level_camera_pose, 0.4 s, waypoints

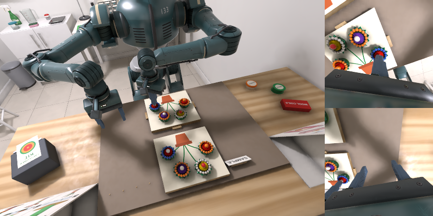R -224 441 353, 0 100 0, -92 0 -40, 70. L -79 484 486, 0 100 0, -91 0 41, 0. Base. Camera 568, -6 74 67, 100 9 0
R444610338500600500408500460070 L480621372500600500409500541000 B500500500

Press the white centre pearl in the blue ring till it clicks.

R444610338500600500409500459070 L481625372501600500409501541000
